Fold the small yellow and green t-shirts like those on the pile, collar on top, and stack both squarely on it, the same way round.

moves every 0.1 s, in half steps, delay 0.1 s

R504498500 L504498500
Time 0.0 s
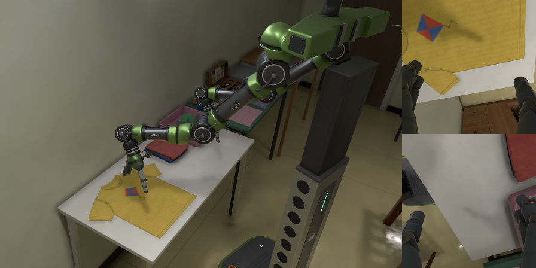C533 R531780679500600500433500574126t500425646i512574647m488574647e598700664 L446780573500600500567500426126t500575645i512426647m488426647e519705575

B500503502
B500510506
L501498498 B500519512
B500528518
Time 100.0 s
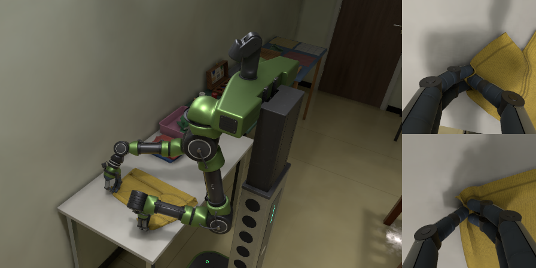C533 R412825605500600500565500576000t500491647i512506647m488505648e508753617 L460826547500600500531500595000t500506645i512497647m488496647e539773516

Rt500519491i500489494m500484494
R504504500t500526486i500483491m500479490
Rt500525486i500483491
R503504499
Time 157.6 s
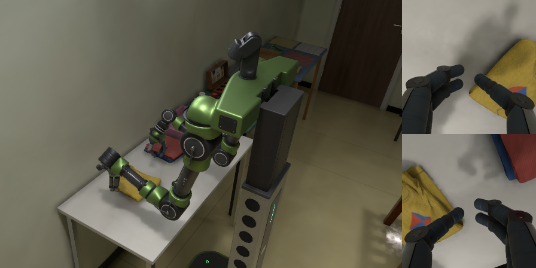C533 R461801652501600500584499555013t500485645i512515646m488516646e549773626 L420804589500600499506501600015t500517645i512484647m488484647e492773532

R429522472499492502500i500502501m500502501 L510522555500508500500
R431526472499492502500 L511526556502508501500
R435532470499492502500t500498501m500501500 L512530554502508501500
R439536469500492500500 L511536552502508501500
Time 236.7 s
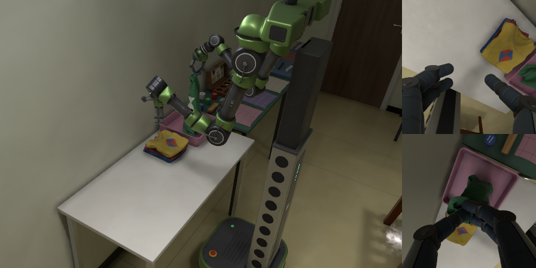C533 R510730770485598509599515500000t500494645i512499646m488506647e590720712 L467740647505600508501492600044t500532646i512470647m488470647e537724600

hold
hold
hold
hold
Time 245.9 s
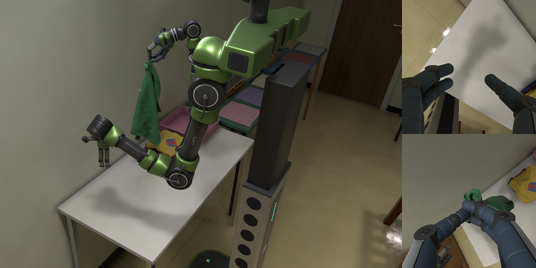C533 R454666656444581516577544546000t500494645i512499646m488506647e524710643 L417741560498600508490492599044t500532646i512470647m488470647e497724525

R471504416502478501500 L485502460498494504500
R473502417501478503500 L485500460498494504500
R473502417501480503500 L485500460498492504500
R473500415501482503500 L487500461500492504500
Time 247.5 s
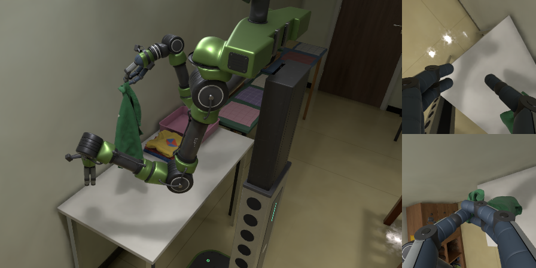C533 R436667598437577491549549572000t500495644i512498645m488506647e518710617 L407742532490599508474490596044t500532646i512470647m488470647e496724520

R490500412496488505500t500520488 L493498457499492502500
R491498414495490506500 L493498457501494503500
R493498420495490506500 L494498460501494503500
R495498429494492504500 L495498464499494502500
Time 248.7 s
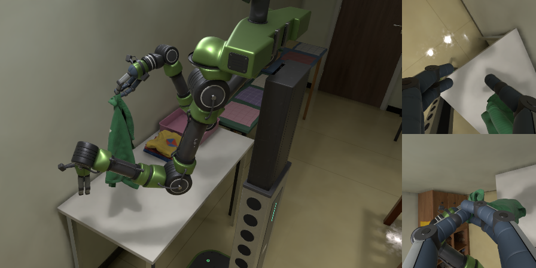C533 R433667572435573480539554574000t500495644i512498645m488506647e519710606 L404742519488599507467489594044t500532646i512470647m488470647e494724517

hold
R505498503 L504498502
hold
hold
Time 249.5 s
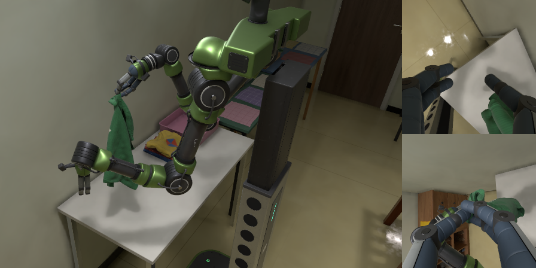C533 R433667573435573480539554574000t500495644i512498645m488506647e519710606 L404742520488599507467489594044t500532646i512470647m488470647e494724517

hold
R504504502 L504502502
R504514502e497514501 L504514502e498516499
R504528502e497528501 L504528502e498530499
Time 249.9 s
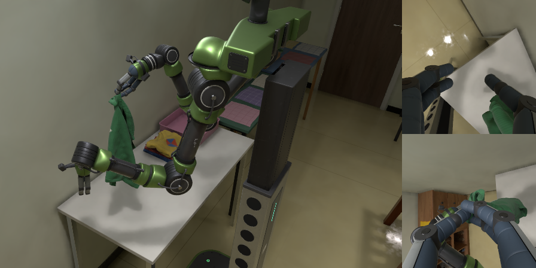C533 R433668573435573480539554574000t500495644i512498645m488506647e519710606 L404743520488599507467489594044t500532646i512470647m488470647e494724517

R504542502e497542501 L504542502e498544499
R504552502e502552501 L502552501e500550500
R504562502t500519490i500487493m500482491e506558501 L502562501e502554501
R504560500t500514493i500491495m500486493e504558502 L503560499e502556501
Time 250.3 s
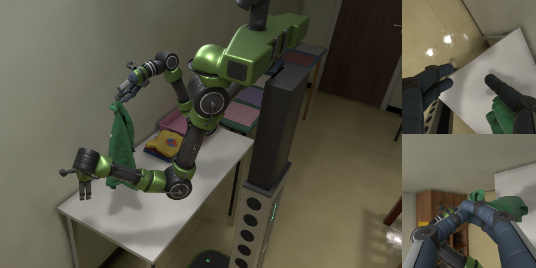C533 R433675573435573480539554574000t500495644i512498645m488506647e520716607 L404750520489599507467489594044t500532646i512470647m488470647e494730517

R504558500t500509495i500495497m500490495e502556501 L504558500e502556501
R504554500t500509496m500490496e500554500 L504554500e500554500
R504550500e497552501 L504550502e498554499
R504550502i500494497e497552501 L502550501e498554499
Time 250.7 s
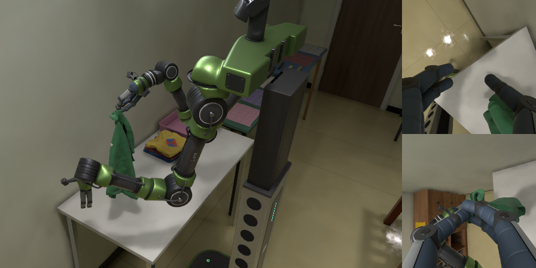C533 R433686573435573480539554574000t500495644i512499646m488507647e521726607 L405761520488599507467489594044t500532646i512470647m488470647e495739517

R504552502e497552501 L502550501e498554499
R504552502e497552501 L502552501e498554499
R504552502e497552501 L504552502e498554499
R504550500e497552501 L504550502e498554499
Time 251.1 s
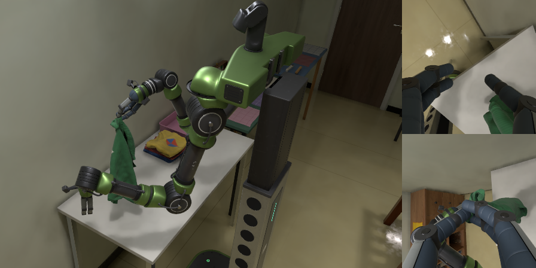C533 R433695573435573480539554574000t500495645i512499646m488507647e521735607 L404770520488599507467489594044t500532646i512470647m488470647e495748517

R504550500e498552499 L504550502e498554499
R504550500e498552499 L503550499e498554499
R504552502e500554500 L503552499e498554499
R504552502e497552501 L502550501e498554499
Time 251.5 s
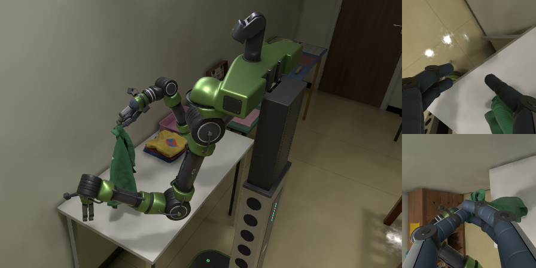C533 R433703573435573480539554574000t500495645i512499646m488507647e521744607 L405779520488599507467489594044t500532646i512470647m488470647e495757517

R504548502e494550499 L504546502e497554501
R504538502e487544499 L504536502e494550499
R504524502e490530498 L502524501e494536499
hold
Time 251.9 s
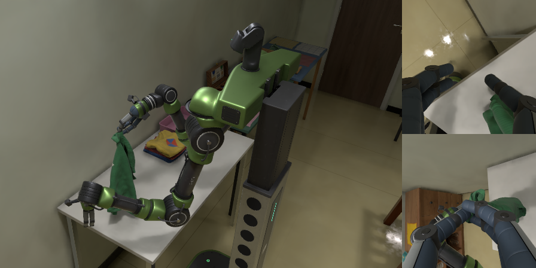C533 R433711573435573480539554574000t500495645i512499646m488507647e520753607 L405786520488599507467489594044t500532646i512470647m488470647e494766517

R504502500
hold
hold
hold
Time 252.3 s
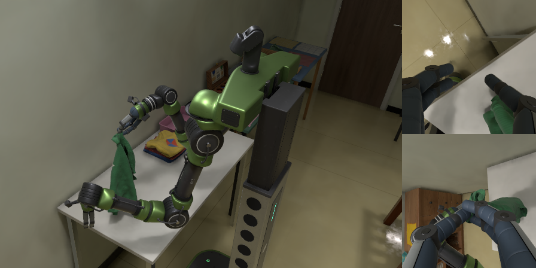C533 R433712573435573480539554574000t500495645i512499646m488507647e519755606 L404787520488599507467489594044t500532646i512470647m488470647e494769517

hold
R508506506501502498500
R515514511500502496500
R525524518501504494500
R534534527502506492500
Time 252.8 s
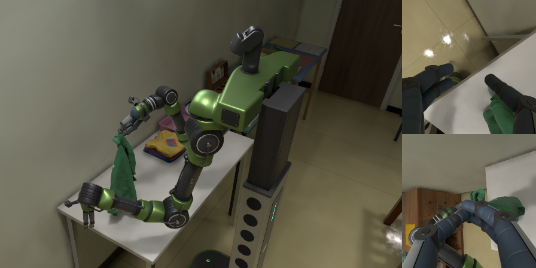C533 R434714574436574481540554574000t500495645i512499646m488507647e520755607 L404787520488599507467489594044t500532646i512470647m488470647e494769517

R541544535502508490500
R546552539501510487500
R549556541501510487500
R551558542501510487500
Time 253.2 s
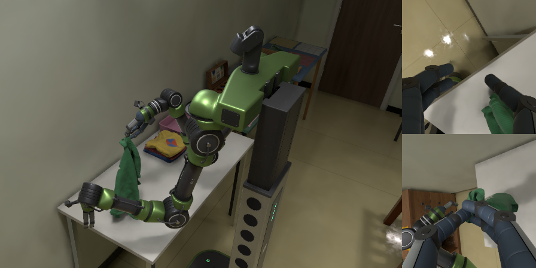C533 R440721579440578485547550572000t500495645i512499646m488507647e526759609 L404787520488599507467489594044t500532646i512470647m488470647e494769517

R551558542502510486500
R550558543502510486500
R550558545502510486500
R550558545501510487500
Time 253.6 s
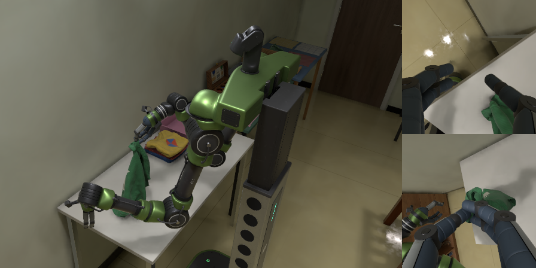C533 R448731587445583489555546570000t500495645i512499646m488507647e535764612 L404787520488599507467489594044t500532646i512470647m488470647e494769517

R550556545501510487500
R550558543501508487500
R550558543501508487500
R550558545501508487500
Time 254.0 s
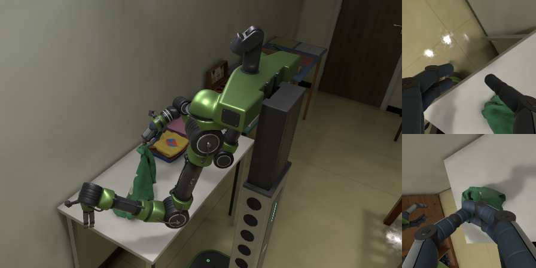C533 R456742594451587492562541567000t500495645i512499646m488507647e546768615 L404787520488599507467489594044t500532646i512470647m488470647e494769517

R548556544501506487500
R547556546501506487500
R547558546501506487500
R549558547501508487500
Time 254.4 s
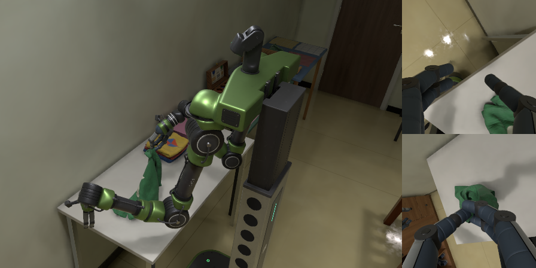C533 R464751602457590494567536565000t500495645i512499646m488507647e557770617 L404787520488599507467489594044t500532646i512470647m488470647e494769517

R549558547501506487500
R549556547501506489500
R547556546501506489500
R547556546501506489500
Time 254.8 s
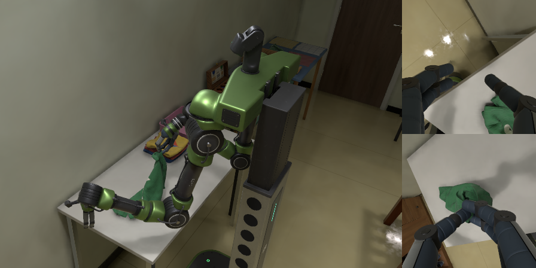C533 R472761610463593496572531563000t500495645i512499646m488507647e569771618 L404787520488599507467489594044t500532646i512470647m488470647e494769517

R547558546501506487500
R549558547501506487500
R549558547501506487500
R549558547501506489500
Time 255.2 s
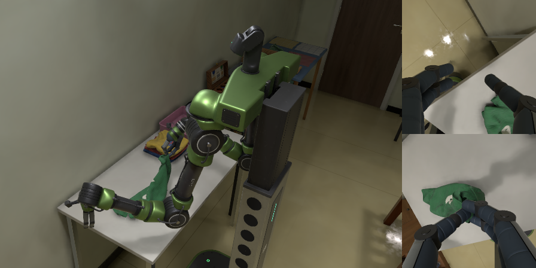C533 R480771618470595498576525560000t500495645i512499646m488507647e579771617 L404787520488599507467489594044t500532646i512470647m488470647e494769517

R547558546501506489500
R546558548501506489500
R546556548501504489500
R546556548501504489500
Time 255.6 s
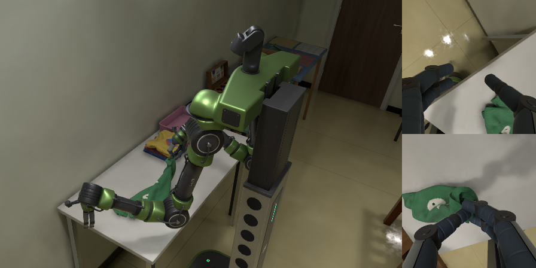C533 R487781626476597499579521558000t500495645i512499646m488507647e587770613 L404787520488599507467489594044t500532646i512470647m488470647e494769517

R547556546501504489500
R549556547501506489500
R549556547502506490500
R549556547502506490500
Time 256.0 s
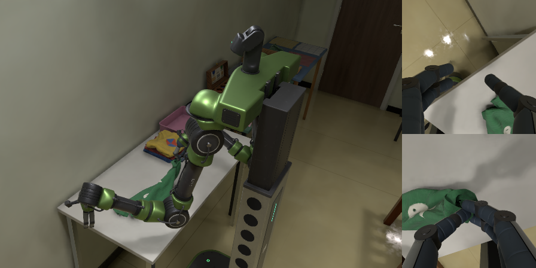C533 R495791634482598499582516556000t500495645i512499646m488507648e592769608 L404787520488599507467489594044t500532646i512470647m488470647e494769517

R546558548502504490500
R546558548502504490500
R546558548502504490500
R549556547502504490500
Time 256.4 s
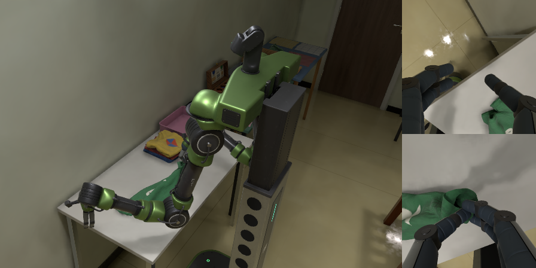C533 R503801642487599501584510553000t500495645i512499646m488507648e593768603 L404787520488599507467489594044t500532646i512470647m488470647e494769517

R549554547502504492500
R547554546502506492500
R541548544502504492500
R530534530
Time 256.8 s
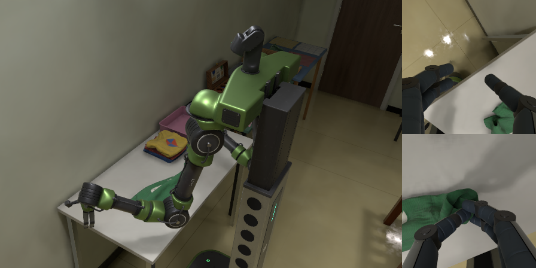C533 R510810650492600502586506551000t500495645i512499646m488507648e592767599 L404787520488599507467489594044t500532646i512470647m488470647e494769517

R517518517
hold
hold
hold
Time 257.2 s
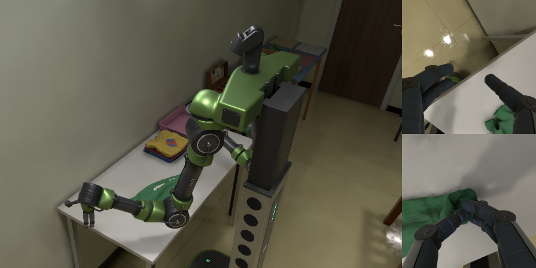C533 R513814653494600502586504551000t500495645i512499646m488507648e590767597 L404787520488599507467489594044t500532646i512470647m488470647e494769517

hold
hold
hold
R500500500
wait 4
L507502508500502500500t500498500i500502500m500502500
L512506517497504501500t500495500i500506500m500505500
L519510531497508501500t500495500m500505500
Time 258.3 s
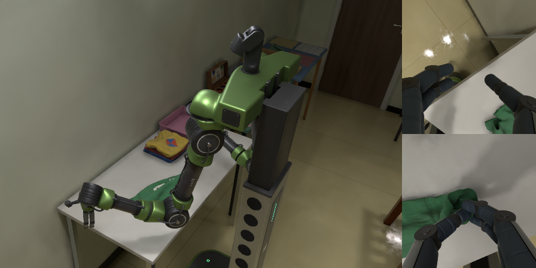C533 R513814653494600502586504551000t500495645i512499646m488507648e590767598 L405787520488599507467489594044t500531646i512470647m488470647e494769517

L524516544498510499500t500498500i500501500m500502500
L529520556496514498500t500494499i500505499m500504499
L532524564496516498500t500498500i500502500m500502500
L535526567496518498500t500495499i500505499m500504499
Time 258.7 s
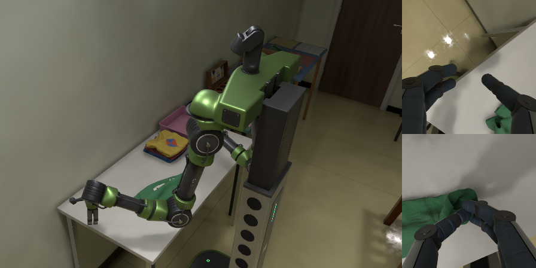C533 R513814653494600502586504551000t500495645i512499646m488507648e590767598 L408790526489599506472491596034t500526645i512475647m488475647e497770519

L537528568496518498500t500501500i500499500m500501500
L536528570496520498500t500501500i500499500
L536530570496520498500
L536530570496520498500
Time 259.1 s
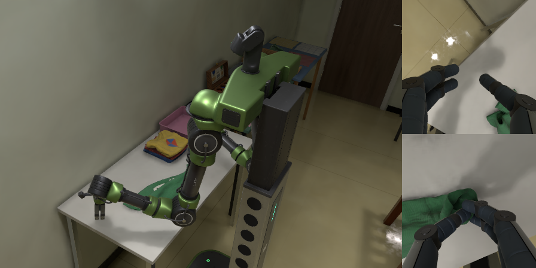C533 R513814653494600502586504551000t500495645i512499646m488507648e590767598 L413795538491599505482494598030t500524645i512477646m488477646e502770522

L536530570497520496500
L534530569497522496500
L534530569497522496500
L534530569497522496500
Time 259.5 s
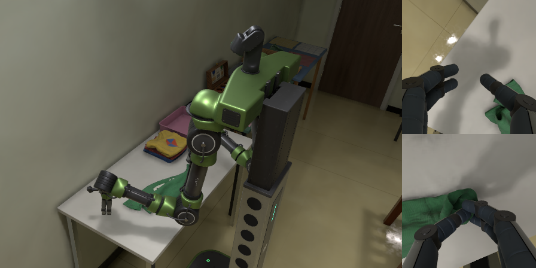C533 R513814653494600502586504551000t500495645i512499646m488507648e590767598 L419800550493600503494496600030t500525645i512477646m488477646e506771523

L534530569497522496500
L534530569497524496500
L534530569498524499500
L534530569499524497500
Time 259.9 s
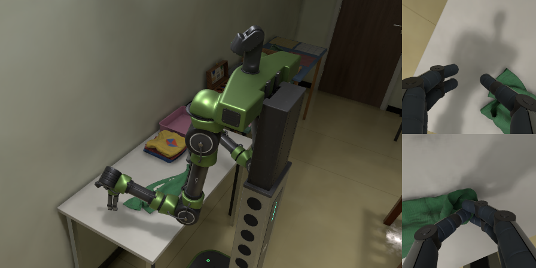C533 R513814653494600502586504551000t500495645i512499646m488507648e590767598 L424805562495600502507498600030t500525645i512477646m488477646e507771524

L534530569499524497500
L532532568497526496500
L530532567497526496500
L529530562497526496500
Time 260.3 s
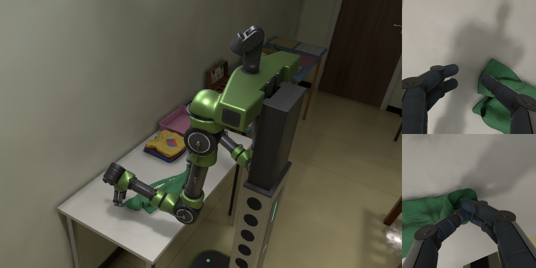C533 R513814653494600502586504551000t500495645i512499646m488507648e590767598 L430811573497600501522500598030t500525645i512477646m488477646e507771526

L527526557499522497500
L521520545499518497500
L516516532501514498500
L509510518
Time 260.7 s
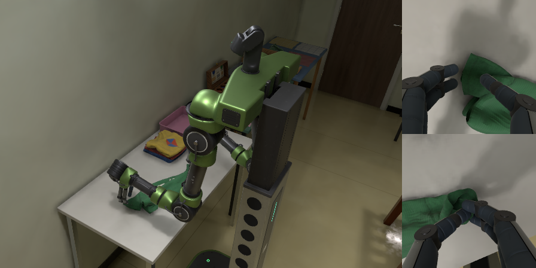C533 R513814653494600502586504551000t500495645i512499646m488507648e590767598 L434816583499600499535501594030t500525645i512477646m488477646e505771528

hold
L503500504
hold
hold
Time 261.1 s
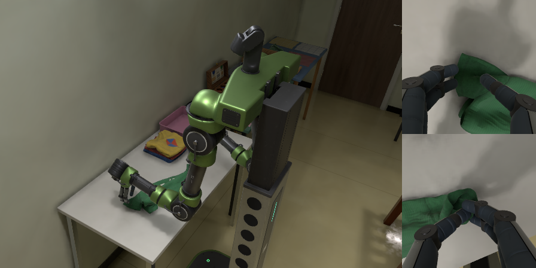C533 R513814653494600502586504551000t500495645i512499646m488507648e590767598 L435817586499600500538500592030t500525645i512477646m488477646e504770529

hold
hold
hold
L499500497
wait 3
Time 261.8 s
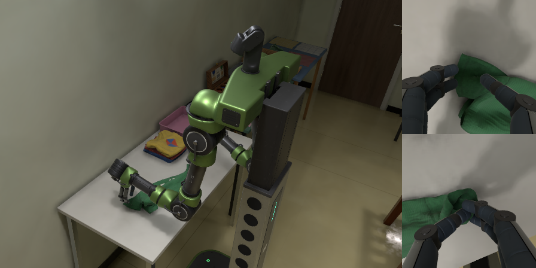C533 R513814653494600502586504551000t500495645i512499646m488507648e590767598 L435817586499600500538500593030t500525645i512477646m488477646e504770529

hold
L501502498500504500500
L500508500500506500500
L499518502501512498500
L498524504501516498500
L496528503503520499500
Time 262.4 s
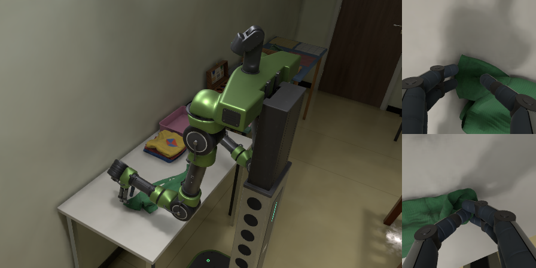C533 R513814653494600502586504551000t500495645i512499646m488507648e590767598 L435819586500600500541500591030t500525645i512477646m488477646e503770529

L496530503503520499500
L496526503503516499500
L497520501501512498500
hold
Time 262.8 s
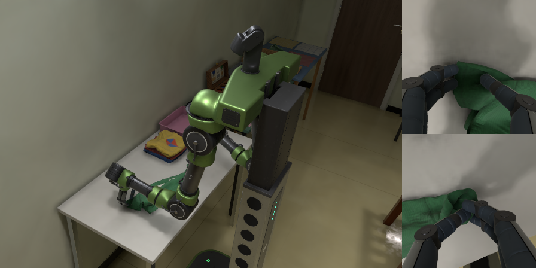C533 R513814653494600502586504551000t500495645i512499646m488507648e590767598 L434824586501600501551499586030t500525645i512477646m488477646e501770530

L500504500500504500500
hold
hold
hold
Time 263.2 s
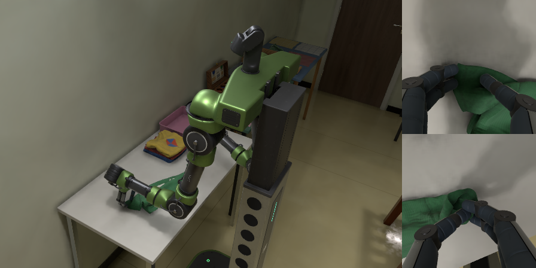C533 R513814653494600502586504551000t500495645i512499646m488507648e590767598 L433825586501600501553498584030t500525645i512477646m488477646e500770531

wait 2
L502502501
L502504501
L501506498
L501506498
Lm500499501
